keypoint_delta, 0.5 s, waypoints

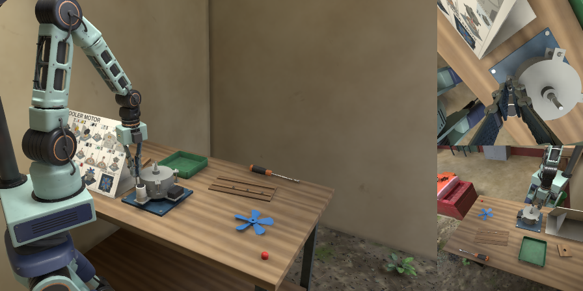R -314 612 1202, -1 100 0, 78 0 62, 9. Base. Camera 742, 0 39 92, 100 0 0

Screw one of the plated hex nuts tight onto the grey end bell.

R500501500479500515521500484 B500499500
